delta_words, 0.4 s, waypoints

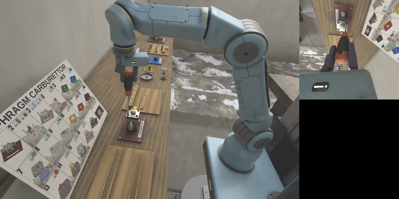R -62 307 516, 0 100 1, -97 0 -23, 31. Camera 579, 5 60 80, 100 -8 0

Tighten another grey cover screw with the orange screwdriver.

R right 1 up 11 ccw 7 close 9
